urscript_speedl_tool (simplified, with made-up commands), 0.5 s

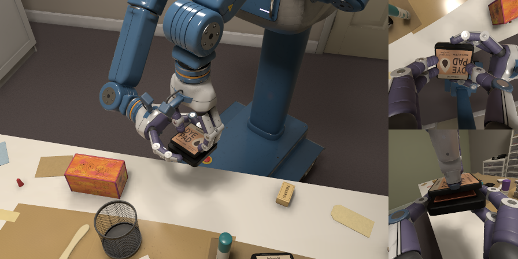R 1 540 480, 76 0 -65, -64 13 -76, 58, tips 0 -42 145, 12 48 147, -12 19 143. L 2 496 469, 0 100 -1, -76 0 65, 47, tips 0 31 145, 12 -34 147, -12 -34 147. Camera 684, 1 72 70, 100 -1 0

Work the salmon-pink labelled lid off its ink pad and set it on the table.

right: speedl(in_tool([0.000, 0.000, 0.000, 0.00, 0.00, 0.00]), a=5)
right: rq_move(165)
right: set_thumb([0.000, -0.009, 0.004])
right: set_index([0.000, 0.013, 0.006])
right: set_middle([0.000, 0.007, 0.002])
left: speedl(in_tool([0.000, 0.000, -0.038, 0.00, 0.00, 0.00]), a=5)
left: rq_move(190)
left: set_thumb([0.000, 0.000, 0.000])
left: set_index([0.000, 0.000, 0.000])
left: set_middle([0.000, 0.000, 0.000])
